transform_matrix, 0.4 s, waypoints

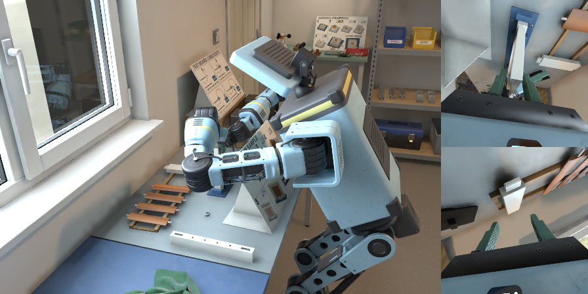R 599 -156 91, 80 33 -51, -22 94 26, 66. L 469 -31 193, 0 -50 -87, 100 0 0, 34. Base. Camera -80 1416 914, 32 -85 -42, -94 -34 -3
right matrix: -0.563 -0.216 0.798 0.599 0.101 0.940 0.325 -0.156 -0.820 0.264 -0.508 0.091; gripper: 0.066
left matrix: 0.002 1.000 -0.001 0.469 0.866 -0.002 -0.500 -0.031 -0.500 0.001 -0.866 0.193; gripper: 0.034
base: 0.000 0.000 0.000

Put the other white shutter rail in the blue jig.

right matrix: -0.497 -0.074 0.865 0.597 -0.036 0.997 0.065 -0.130 -0.867 0.001 -0.498 0.049
left matrix: 0.152 0.987 0.060 0.467 0.905 -0.114 -0.410 0.037 -0.398 0.116 -0.910 0.287
